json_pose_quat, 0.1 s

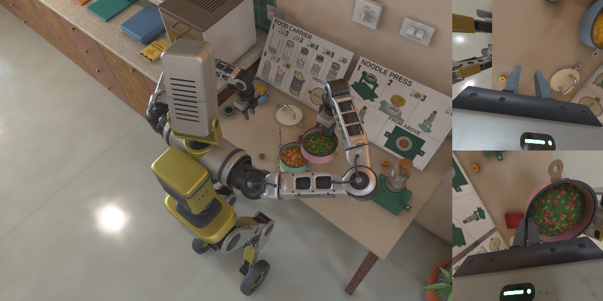R 381 -271 297, -1 0 -100, -100 7 1, 4. L 369 93 137, 0 -1 -100, 100 -2 0, 29. Base. Camera -308 -586 1341, 33 44 -83, 65 -75 -14
{"right": {"position": [0.381, -0.271, 0.297], "rotation": [0.003, 0.683, -0.731, -0.001], "gripper": 0.004}, "left": {"position": [0.369, 0.093, 0.137], "rotation": [0.004, 0.715, 0.700, -0.001], "gripper": 0.029}, "base": [0.000, 0.000, 0.000]}

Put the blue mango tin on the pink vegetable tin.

{"right": {"position": [0.387, -0.222, 0.302], "rotation": [0.008, 0.680, -0.733, -0.005], "gripper": 0.000}, "left": {"position": [0.414, 0.138, 0.125], "rotation": [0.002, 0.709, 0.705, 0.001]}}
